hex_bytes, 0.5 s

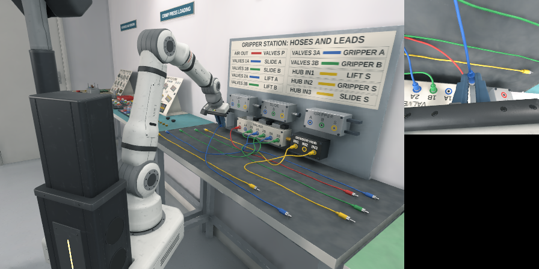R 103 309 1177, 29 87 41, -81 -1 58, 11. Base. Camera 408, 1 30 95, 100 -2 0

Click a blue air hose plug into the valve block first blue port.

5E1592A759F07F3B55FFF800800800
